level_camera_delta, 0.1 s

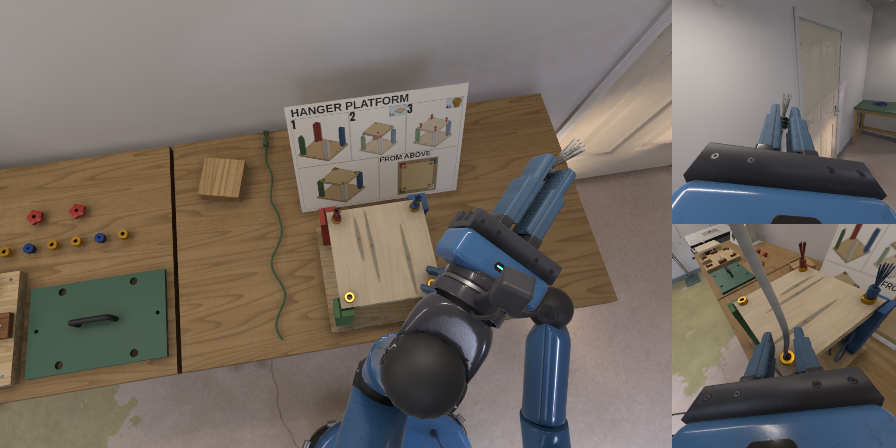R 187 881 189, -84 44 32, 36 0 93, 29. L 201 382 184, 56 -17 81, 81 29 -51, 14. Base. Camera 1940, -1 94 33, 100 1 0

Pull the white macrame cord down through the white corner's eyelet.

R500500500500500500503 L500500500500500500497 B500500500
